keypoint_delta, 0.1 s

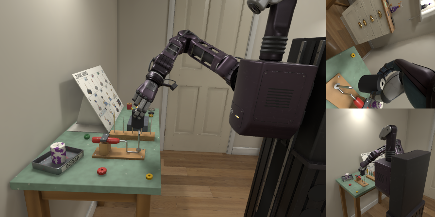R -68 222 626, -47 88 0, -1 -1 -100, 38, tips 13 13 104, 20 64 105, 6 63 105, -9 35 48, -18 34 43. Base. Camera 400, 2 30 95, 100 -7 0

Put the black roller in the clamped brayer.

R503509521499501485500501514t501522495i499490498m500489497r500500500l500500500 B500500500
